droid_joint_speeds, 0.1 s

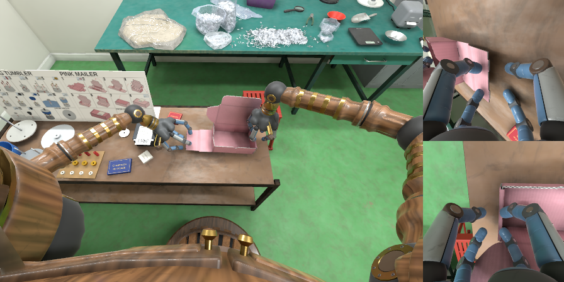R joints 42 74 -106 100 71 -77 9, 643 -152 82, 0 1 -100, 58 81 1, 46, tips 0 -34 179, 33 -2 178, -1 32 178, -34 0 179. L joints 78 57 -110 101 91 -56 -19, 583 221 40, 10 -66 -74, -78 41 -47, 69, tips 0 45 179, 45 0 179, 0 -44 179, -45 0 179. Torso joints 268. Base. Camera 102 11 858, 52 7 -85, 14 -99 0

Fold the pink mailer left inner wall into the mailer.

[0.00, 0.00, 0.00, 0.00, 0.00, 0.00, 0.00, 0.75, 0.000, 0.000, 0.000, 0.000, 0.000, 0.000, 0.000, 0.003, 0.012, 0.000, 0.000, 0.000, 0.00, 0.00, 0.00, 0.00, 0.00, 0.00, 0.00, 0.65, 0.000, 0.000, 0.000, 0.000, 0.000, 0.000, 0.000, 0.000, 0.000, 0.000, 0.000, 0.000, 0.000, 0.000, 0.000, 0.00]
